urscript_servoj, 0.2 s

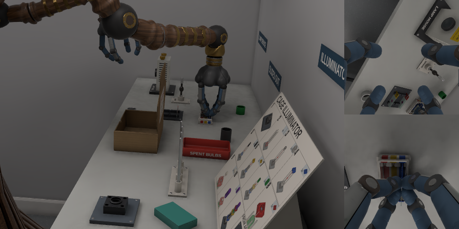R joints 4 31 -21 57 10 -86 89, 748 -155 40, 0 -1 -100, 25 -97 0, 3, tips 0 -11 179, 13 0 179, 0 12 179, -12 0 179. L joints -73 -24 56 127 10 -90 -104, 544 230 190, 40 -1 -92, 59 77 25, 89, tips 0 55 179, 55 0 179, 0 -55 179, -55 0 179. Torso joints 628. Base. Camera -119 -1523 565, 43 84 -32, 90 -44 5
servoj([0.0682, 0.5432, -0.3695, 0.9922, 0.1831, -1.5054, 1.5575]) # right
rq_move(251) # right
set_thumb([0.000, -0.011, 0.179]) # right
set_index([0.013, 0.000, 0.179]) # right
set_middle([0.000, 0.012, 0.179]) # right
set_ring([-0.012, 0.000, 0.179]) # right
servoj([-1.2711, -0.4136, 0.9710, 2.2091, 0.1832, -1.5679, -1.8215]) # left
rq_move(138) # left
set_thumb([0.000, 0.055, 0.179]) # left
set_index([0.055, 0.000, 0.179]) # left
set_middle([0.000, -0.055, 0.179]) # left
set_ring([-0.055, 0.000, 0.179]) # left
set_torso([0.628])
set_base([0.000, 0.000, 0.0000])

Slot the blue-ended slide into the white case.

servoj([0.0679, 0.5440, -0.3693, 0.9896, 0.1834, -1.5040, 1.5573]) # right
rq_move(248) # right
set_thumb([0.000, -0.012, 0.179]) # right
set_index([0.014, 0.000, 0.178]) # right
set_middle([0.000, 0.013, 0.178]) # right
set_ring([-0.013, 0.000, 0.179]) # right
set_base([0.000, 0.000, 0.0001])
